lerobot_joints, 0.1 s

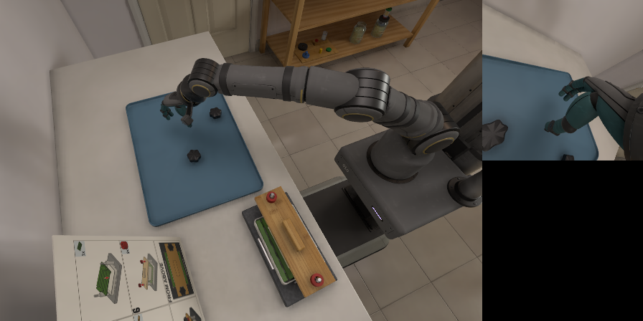R joints 11 52 -34 55 17 44 18, 604 -315 93, 0 1 -100, 63 -78 0, 54, tips 12 6 104, 20 73 105, 5 72 105. Torso joints 505. Base. Camera 623 176 674, -20 -45 -87, -92 38 1
{"j1.pos": 10.6, "j2.pos": 51.8, "j3.pos": -34.4, "j4.pos": 55.0, "j5.pos": 16.5, "j6.pos": 44.1, "j7.pos": 17.6, "grip.pos": 67, "thumb_x.pos": 12.2, "thumb_y.pos": 5.7, "thumb_z.pos": 104.3, "index_x.pos": 20.4, "index_y.pos": 72.5, "index_z.pos": 105.0, "middle_x.pos": 5.0, "middle_y.pos": 72.4, "middle_z.pos": 105.1, "t1.pos": 504.9, "forward.pos": 0.0, "left.pos": 0.0, "turn_left.pos": 0.0}

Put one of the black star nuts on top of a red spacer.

{"j1.pos": 10.8, "j2.pos": 52.0, "j3.pos": -34.3, "j4.pos": 54.7, "j5.pos": 16.6, "j6.pos": 44.2, "j7.pos": 17.6, "grip.pos": 68, "thumb_x.pos": 12.2, "thumb_y.pos": 5.5, "thumb_z.pos": 104.3, "index_x.pos": 20.4, "index_y.pos": 72.7, "index_z.pos": 105.0, "middle_x.pos": 4.9, "middle_y.pos": 72.5, "middle_z.pos": 105.1, "t1.pos": 504.9, "forward.pos": -4.1, "left.pos": 43.9, "turn_left.pos": 0.0}
